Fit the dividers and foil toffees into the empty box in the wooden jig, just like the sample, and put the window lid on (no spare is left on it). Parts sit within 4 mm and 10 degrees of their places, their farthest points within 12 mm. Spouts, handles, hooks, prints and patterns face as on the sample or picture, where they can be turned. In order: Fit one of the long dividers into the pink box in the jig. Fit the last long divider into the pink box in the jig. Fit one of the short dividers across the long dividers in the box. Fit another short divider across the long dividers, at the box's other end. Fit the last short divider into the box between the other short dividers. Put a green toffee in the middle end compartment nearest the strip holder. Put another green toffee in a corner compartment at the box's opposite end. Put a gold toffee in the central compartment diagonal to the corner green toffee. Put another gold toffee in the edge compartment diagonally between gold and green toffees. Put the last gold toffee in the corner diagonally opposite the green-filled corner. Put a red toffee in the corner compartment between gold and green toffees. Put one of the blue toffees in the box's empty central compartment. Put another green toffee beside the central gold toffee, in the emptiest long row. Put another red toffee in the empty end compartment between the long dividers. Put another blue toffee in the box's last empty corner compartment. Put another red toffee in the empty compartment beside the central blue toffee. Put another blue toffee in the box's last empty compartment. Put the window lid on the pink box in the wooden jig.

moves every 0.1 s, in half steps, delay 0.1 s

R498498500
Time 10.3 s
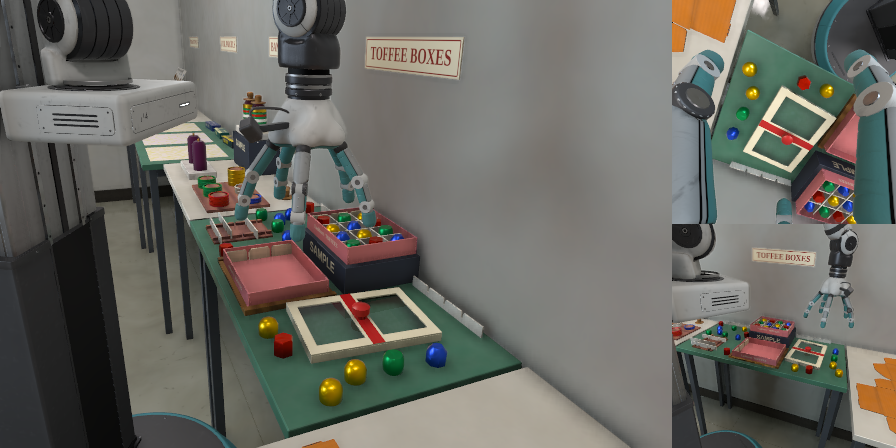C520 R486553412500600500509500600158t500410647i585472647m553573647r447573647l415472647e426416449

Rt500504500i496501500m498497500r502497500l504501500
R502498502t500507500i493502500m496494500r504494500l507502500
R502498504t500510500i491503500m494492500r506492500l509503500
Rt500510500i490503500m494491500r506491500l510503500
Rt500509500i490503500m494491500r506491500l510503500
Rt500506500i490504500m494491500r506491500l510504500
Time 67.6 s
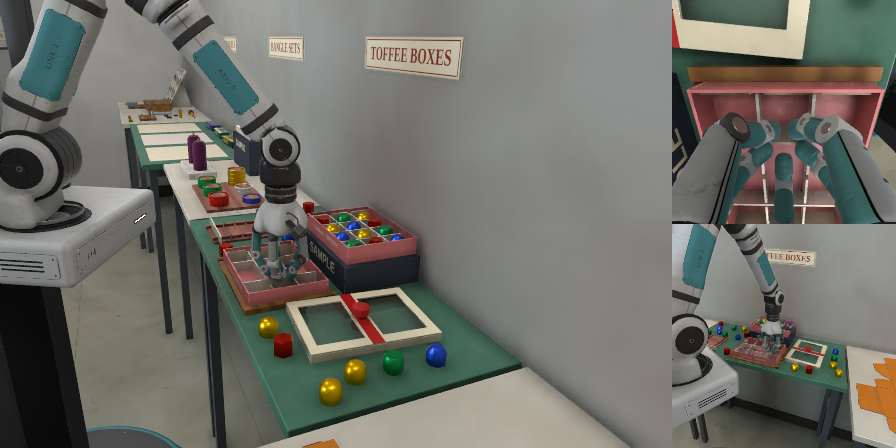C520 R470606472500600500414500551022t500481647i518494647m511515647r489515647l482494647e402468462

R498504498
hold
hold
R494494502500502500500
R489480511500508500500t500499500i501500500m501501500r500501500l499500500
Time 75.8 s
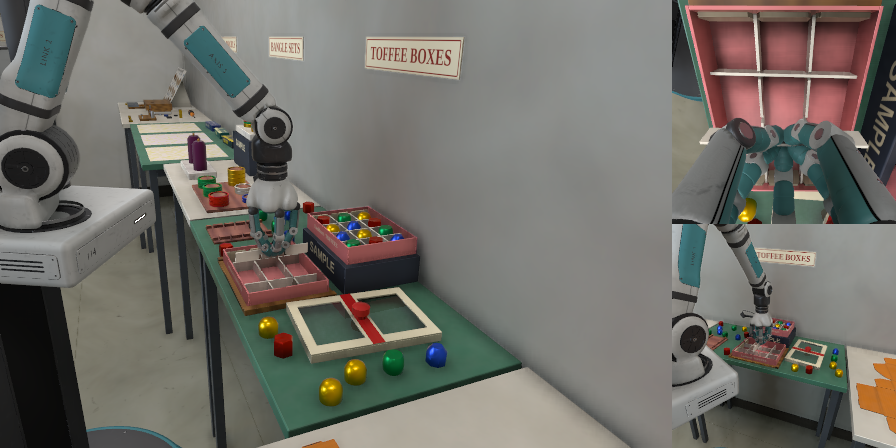C520 R465599484500600499586499450004t500487646i511496646m506508648r495506647l490497648e394465465

R496512498t499509495m488484487
R498512498
R498510496
R496506498t499509495m490485489l520503488
R496504498
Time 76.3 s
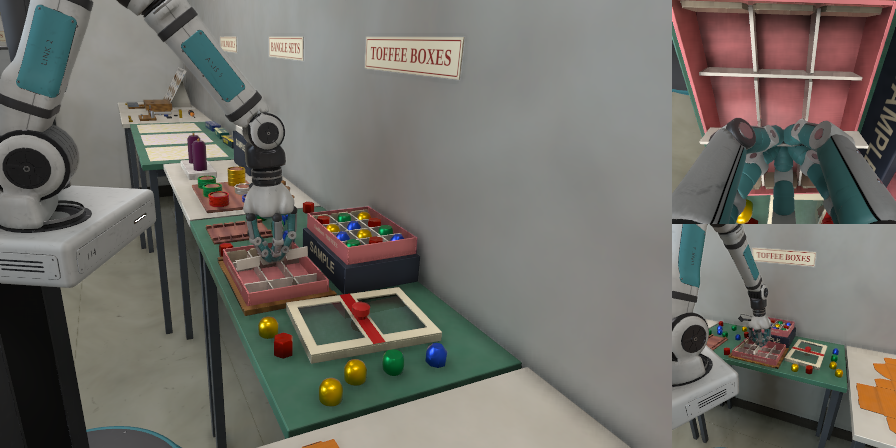C520 R465602484506600496587493451004t500487646i511496646m506508647r495506647l490497648e394465466

R496506498
R498508498
R500508498498500502500t499509495i489507493m489484488
R500508498498500504500
R500510500498500506500
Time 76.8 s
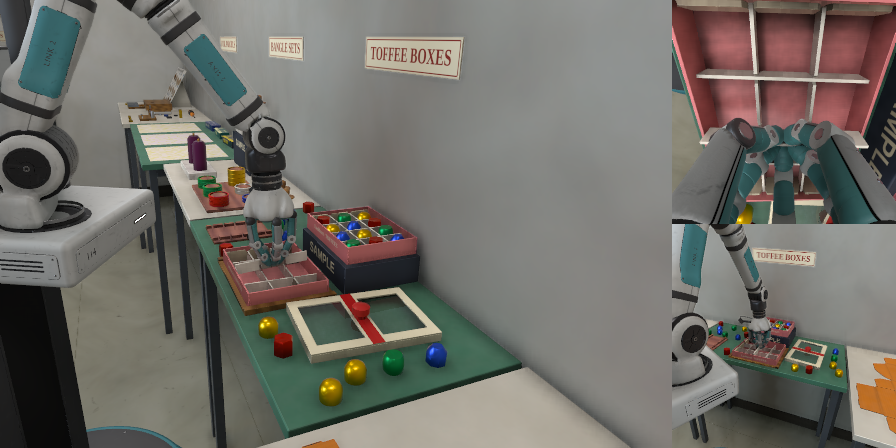C520 R464604484505600496587493451004t500487646i512496646m506508648r495506647l491497648e396466466

R500512500498500506500
R500512500
R500510498
R498508498
R498506498
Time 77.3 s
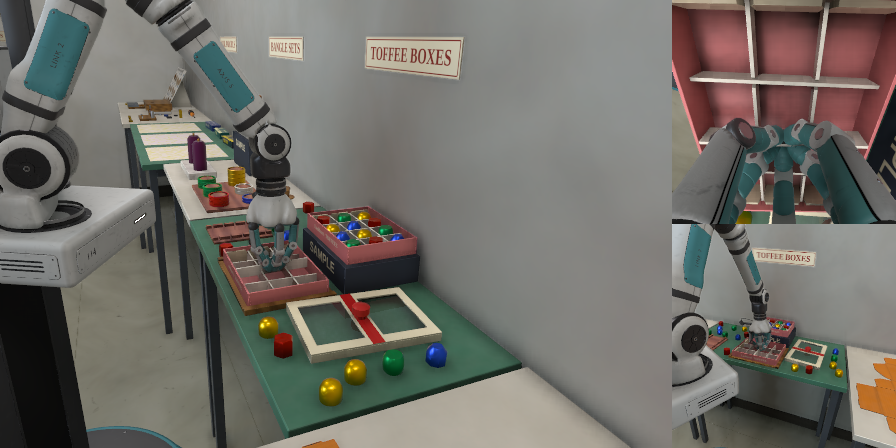C520 R465607485502600495587496451004t500487646i511496646m505508648r495506647l490497648e400468468

R498506498t499507496i492505496m491488491r508490492l515501491
Rt500502499i497502499m497496498r503496498l505501498
Rt500499500i501500500m501500500r500501500l499500500
Rm501500500
Rt500499500m501500499r500500499
